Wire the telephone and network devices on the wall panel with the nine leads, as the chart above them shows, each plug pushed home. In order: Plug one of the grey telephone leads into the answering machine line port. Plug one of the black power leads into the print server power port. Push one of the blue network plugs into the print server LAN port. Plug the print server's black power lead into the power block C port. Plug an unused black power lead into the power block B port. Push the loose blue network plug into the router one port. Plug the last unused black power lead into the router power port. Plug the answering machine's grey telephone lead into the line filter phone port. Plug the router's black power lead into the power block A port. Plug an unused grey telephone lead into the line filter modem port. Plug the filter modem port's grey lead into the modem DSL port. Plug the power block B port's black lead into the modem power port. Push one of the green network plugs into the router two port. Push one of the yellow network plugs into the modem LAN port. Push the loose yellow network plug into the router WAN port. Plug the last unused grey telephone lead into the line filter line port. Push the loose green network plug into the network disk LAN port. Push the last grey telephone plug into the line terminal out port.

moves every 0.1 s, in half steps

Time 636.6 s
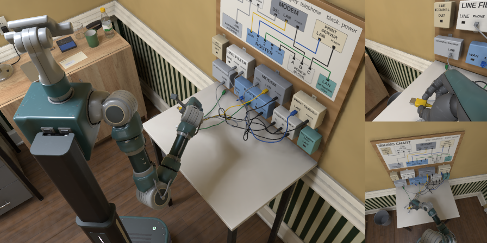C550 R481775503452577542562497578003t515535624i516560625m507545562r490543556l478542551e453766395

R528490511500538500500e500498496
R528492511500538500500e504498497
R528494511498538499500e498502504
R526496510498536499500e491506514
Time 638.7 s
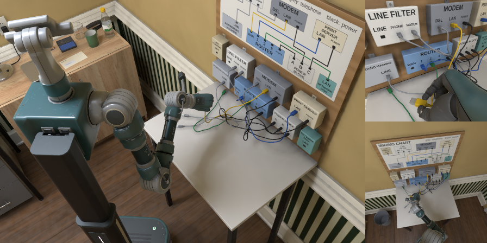C550 R506773513507578562600498490003t515535624i516560625m507545562r490543556l478542551e454772414

R531502514500538500500e506508562
R531502514500538500500e494510570
R530502516499538502500e497506572
R532504517499538502500e510498567
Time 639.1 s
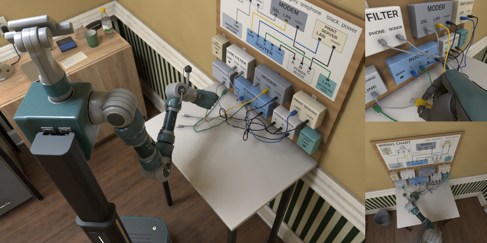C550 R514774516526578557592499460003t516535624i516560625m507545562r490543556l478542551e454774428

R534506516500538500500e524492562
R536506517500540500500e519492567
R537510520500540500500
R536518522500538500500
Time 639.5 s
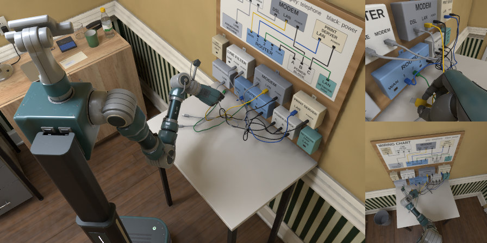C550 R523776520541578548577500436003t516535624i516560625m507545562r490543556l478542551e457772442

R534526521499536502500
R530530521499532502500
R527528522500526500500
R528524520500516500500t501507498
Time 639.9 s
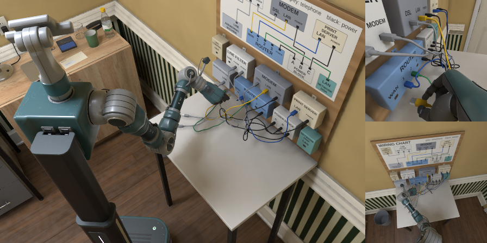C550 R530782525550579537560500420003t516535624i516560625m507545562r490543556l478542551e457769456

R529516518
R524508514e506488525
R515502509e504492520
R505498504
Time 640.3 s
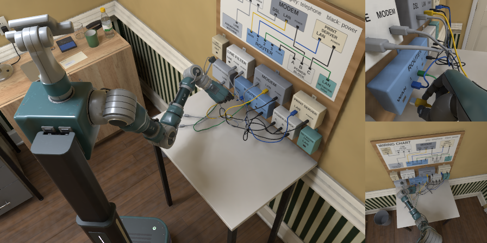C550 R536785528551579535557500418003t516535624i516560625m507545562r490543556l478542551e458767461

hold
hold
hold
hold
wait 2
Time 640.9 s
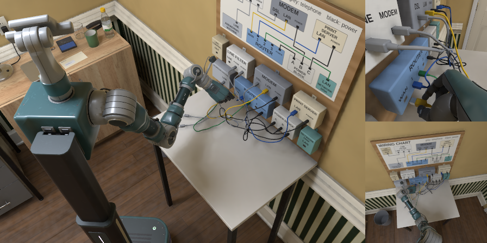C550 R536784529551579535558500418003t516535624i516560625m507545562r490543556l478542551e459767461

hold
R499498502497498492500
R500498504494496484500
R504498506
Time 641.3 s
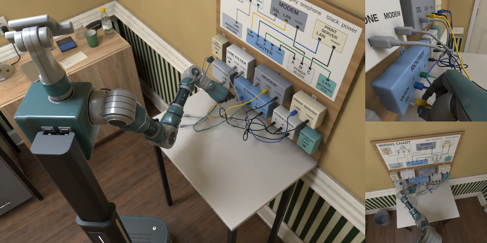C550 R536785529555576534559494419003t516535624i516560625m507545562r490543556l478542551e459767460

R506496505
hold
hold
hold
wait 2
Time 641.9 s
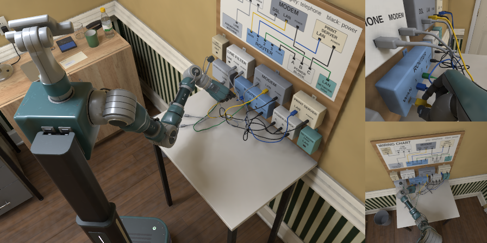C550 R537784530555576534559494419003t516535624i516560625m507545562r490543556l478542551e459766461

hold
hold
hold
hold
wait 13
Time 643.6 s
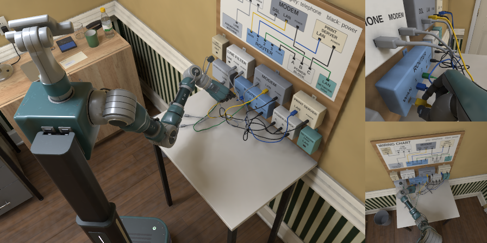C550 R537784530555576534559494419003t516535624i516560625m507545562r490543556l478542551e459766461

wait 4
Rt499507498
hold
hold
hold
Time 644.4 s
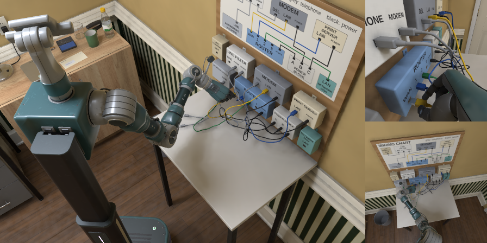C550 R537784530555576534559494419003t515535624i516560625m507545562r490543556l478542551e459766461

hold
hold
R498498499498500499500
R500498500
R502498501
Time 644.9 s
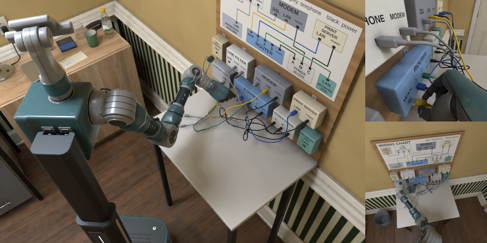C550 R537784530556576534559493419003t515535624i516560625m507545562r490543556l478542551e460766461

R504498502
R504498502
R504498502
hold
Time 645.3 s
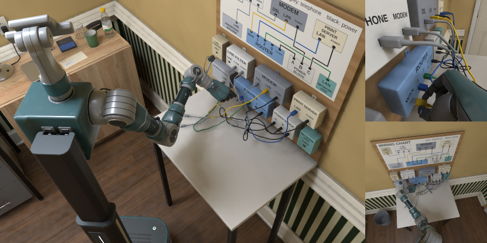C550 R539784531556576534559493419003t515535624i516560625m507545562r490543556l478542551e460766462

hold
Rt502508498i501491497
hold
Rt502510497i502489496
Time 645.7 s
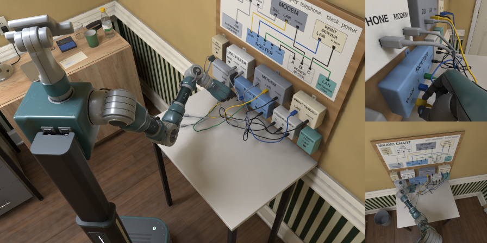C550 R539784531556576534559493419003t515535624i516560625m507545562r490543556l478542551e460766462

Rt502513496i502488496
Rt502515495i503486495
Rt502517494i503484494
Rt502518493i503482493
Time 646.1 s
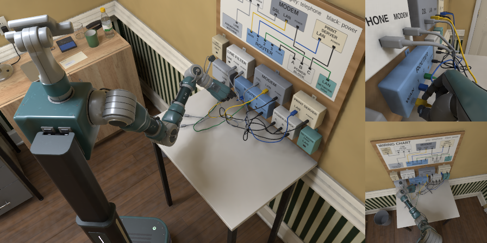C550 R539784531556576534559493419002t516535624i516560625m507545562r490543556l478542551e460766462

hold
hold
R500498500
R502498501
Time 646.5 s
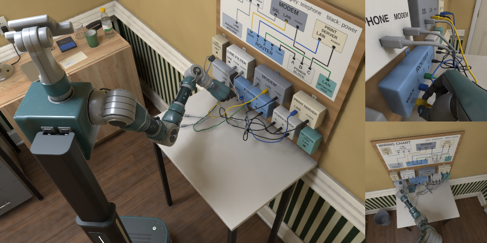C550 R539784531556576534559493419002t515536624i516560624m507545562r490543556l478542551e460765462

hold
hold
hold
R501500503
R503500504
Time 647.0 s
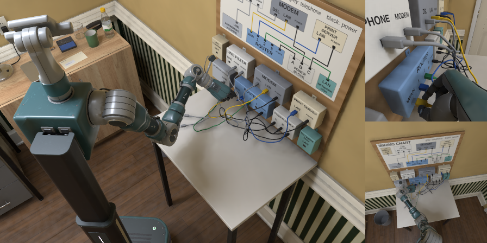C550 R539784531556576534559493419002t515536624i516560624m507545562r490543556l478542551e461765463

R503500504
hold
hold
R501500503503502493500
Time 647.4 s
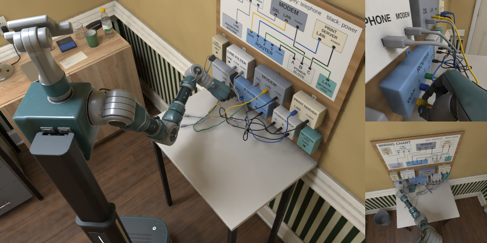C550 R539784531556576533559493419002t515536623i516560625m507545562r490543556l478542551e461765463

R501502503508504488500
R499504502509504486500
R499502502509504486500
R499502502507502490500
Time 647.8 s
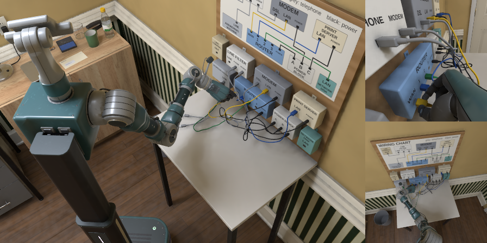C550 R539785532563569535555492417001t515536623i516560625m507545562r490543556l478542551e460766462

hold
hold
hold
R498498499
R496498498t502512496i502487495
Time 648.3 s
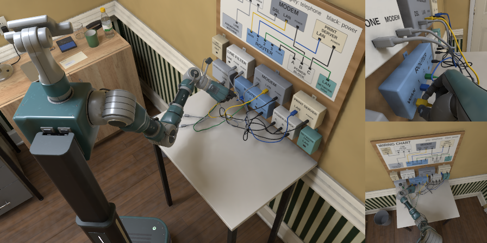C550 R539785532564567536555492417001t515536623i516560625m507545562r490543556l478542551e459766462

R496498498t501504499i501495499
R496496498t500499500i500501500
Rt500499500i500501500
Rt500498500i500501500
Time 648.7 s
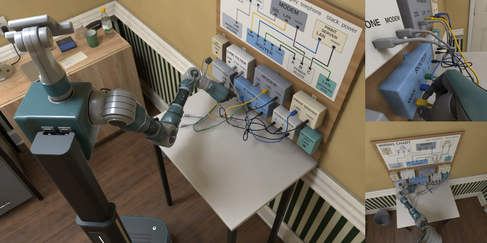C550 R539784532564567537555492417004t515535624i515563625m507545562r490543556l478542551e459766461

Rt500498500i500501500
Rt500496500i500503500
hold
Rt500496500m500500502r500499501l500499501
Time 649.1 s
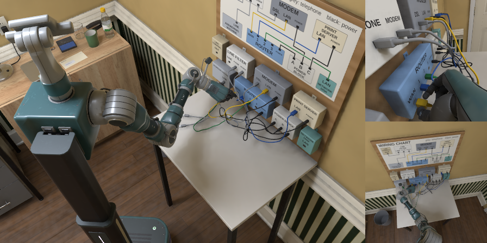C550 R539784532564567537555492417009t515531624i515565625m507545562r490543556l478542551e459766461

Rt500496500m500499506r500497503
R497500496501500498500i500501500m500498507r500498506l501498505
R496504494506500492500t500498501m499499507r500499504l501499503
R494508493509500486500m499501504r500500503l501499506
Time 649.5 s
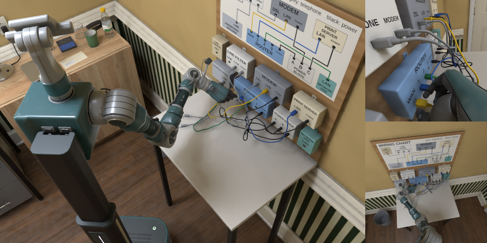C550 R539785532566565538555492417012t515527624i515567625m507543569r490540561l479540554e459767460

R495506496508500488500m499501504r500500502l500499504
Rt500499500m500500502l500499504
Rm500500502r500500502l500500502
Rm500500502r500500502
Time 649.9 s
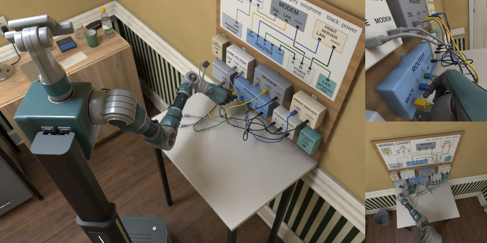C550 R539786531569561540555492417014t515526624i515567625m506544573r490540564l478539559e458768459

Rr500500502
Rr500500502
R499498497t500503500i499498500
Rt501505500i500496500
hold
R498498499t500504500i500495500
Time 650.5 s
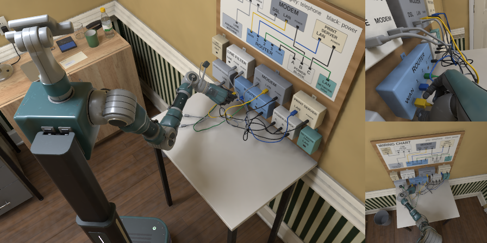C550 R539786531569561540555493417009t515530624i515564625m506544574r490540566l478539559e458768459

Rt500504500i500496500
Rt500504500i500496500
Rt500504500i501495500
Rt500503499i501496499
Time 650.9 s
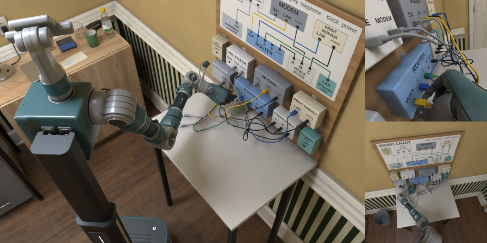C550 R539786532569561540555493417004t515533625i515561626m506544574r490540566l478539559e458768459

Rt501513495i502487495m500500498r500500498l500500498
Rt502522492i503479491m500500497r500500497
Rt503525490i504477490l501500497
Ri504477490m500500497r500500497
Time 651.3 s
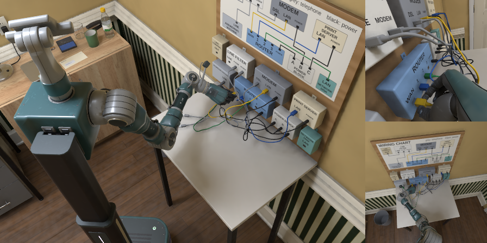C550 R539786532569561540555493417002t515535624i516559625m506544572r490540563l478539558e458768459

Rm500500497r500500497l501501498
R501498498m500500497l501501498
R502496501500500500500i501476489m500500497r500500497l500500498
Rm500500497l500500498
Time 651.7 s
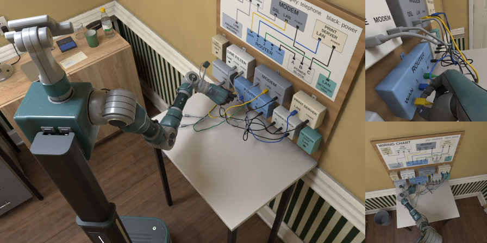C550 R539786531569561539554493416001t516535624i519559625m506544569r490540560l479540555e458768459

R502496501
Rm500500497r500501498l500501498
hold
Rt504527488i504472487m500500497l500501498
R502498501t505531485i505469484m500501498r499501499
